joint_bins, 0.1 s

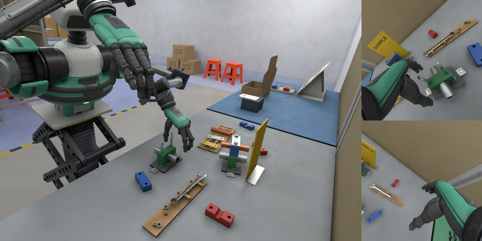R joints 113 46 -64 100 -107 99 -132, 556 -175 360, 0 0 -100, 100 0 0, 96, tips 15 -12 123, 21 106 124, 4 106 125, -13 107 122, -28 104 102. L joints 72 48 -70 125 37 -84 70, 494 95 70, 1 -2 -100, -100 4 -1, 87, tips 15 4 124, 24 -97 125, 6 -97 125, -10 -40 66, -21 -39 60. Torso joints 173. Base. Camera 889 -473 483, -51 76 -42, 81 58 6

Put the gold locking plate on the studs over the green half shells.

128 128 128 128 128 128 128 255 128 128 128 128 128 128 128 128 128 128 128 128 128 128 128 127 136 132 126 132 133 123 230 128 128 128 128 128 128 128 128 128 128 128 128 128 128 128 128 128 128 128
